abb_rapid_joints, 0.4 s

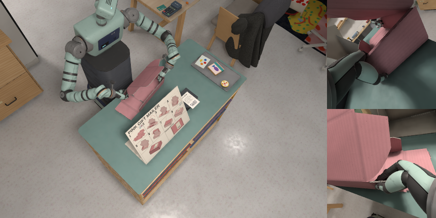R joints 32 50 -7 120 106 -87 95, 469 -147 879, -30 81 -50, 90 7 -43, 0, tips 10 34 104, 18 40 105, 3 49 104. L joints 56 43 -26 94 114 -91 -10, 545 112 836, -2 -15 -99, -18 97 -14, 4, tips 13 -36 103, 18 -52 104, 3 -53 104. Torso joints 152. Base. Camera 1184 -609 2239, -29 36 -89, 71 70 5
T_ROB_R: MoveAbsJ [32.3,50.1,-6.8,120.2,106.4,-87.4,95.2], vmax, fine, tool0;
T_ROB_R: g_MoveTo 0.0;
T_ROB_R: Set_thumb [10.5,33.9,103.9];
T_ROB_R: Set_index [18.0,40.4,104.5];
T_ROB_R: Set_middle [3.0,48.8,104.3];
T_ROB_L: MoveAbsJ [55.9,43.0,-25.6,94.2,113.9,-90.6,-10.0], vmax, fine, tool0;
T_ROB_L: g_MoveTo 3.9;
T_ROB_L: Set_thumb [13.1,-36.0,102.9];
T_ROB_L: Set_index [17.9,-51.9,104.3];
T_ROB_L: Set_middle [3.3,-53.0,103.6];
Set_torso [152.2];
Set_base [0.0,0.0,0.0];

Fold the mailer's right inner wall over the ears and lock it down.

T_ROB_R: MoveAbsJ [33.5,49.0,-8.7,121.3,100.4,-86.1,101.2], vmax, fine, tool0;
T_ROB_R: g_MoveTo 0.2;
T_ROB_R: Set_thumb [27.4,66.6,83.3];
T_ROB_R: Set_index [15.8,25.6,96.5];
T_ROB_R: Set_middle [4.1,33.0,94.8];
T_ROB_L: MoveAbsJ [61.1,40.1,-26.2,82.4,119.0,-95.1,-18.5], vmax, fine, tool0;
T_ROB_L: g_MoveTo 0.2;
T_ROB_L: Set_thumb [16.8,-60.3,89.3];
T_ROB_L: Set_index [17.1,-36.8,97.9];
T_ROB_L: Set_middle [3.5,-49.3,101.5];
